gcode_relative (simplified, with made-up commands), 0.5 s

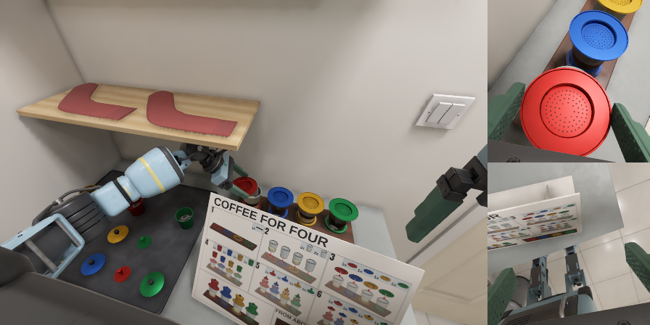R 300 -198 414, 0 0 -100, -14 -99 0, 110. L 590 142 128, 19 -68 -71, -97 -26 0, 87. Base. Head 15 40. Camera 135 22 620, 74 20 -64, 26 -97 0

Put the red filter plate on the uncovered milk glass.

T2 G91 G1 X6.3 Y-21.9 Z-14.9 A0.0 B0.0 C0.0 S76.9
